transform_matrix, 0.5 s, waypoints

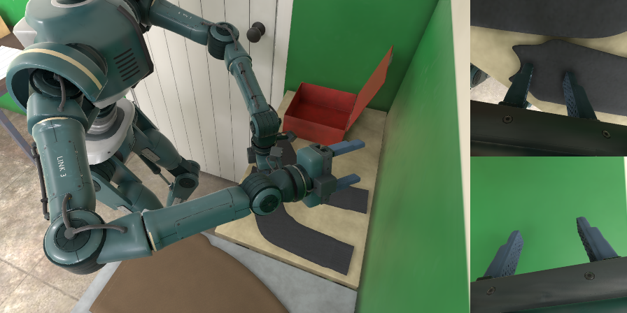R 645 -280 281, 88 46 -7, -9 31 95, 70. L 466 -114 14, 0 0 -100, 22 -98 0, 40. Base. Camera 457 -686 752, -8 65 -75, 100 8 -4
right matrix: -0.456 -0.092 0.885 0.645 0.830 0.313 0.461 -0.280 -0.320 0.945 -0.066 0.281; gripper: 0.070
left matrix: 0.976 0.217 -0.002 0.466 0.217 -0.976 0.001 -0.114 -0.002 -0.002 -1.000 0.014; gripper: 0.040
base: 0.000 0.000 0.000

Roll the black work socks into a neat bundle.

right matrix: -0.292 0.366 0.884 0.646 0.659 -0.593 0.463 -0.280 0.693 0.717 -0.068 0.280
left matrix: 0.976 0.217 -0.003 0.466 0.217 -0.976 0.003 -0.113 -0.002 -0.003 -1.000 0.008; gripper: 0.000
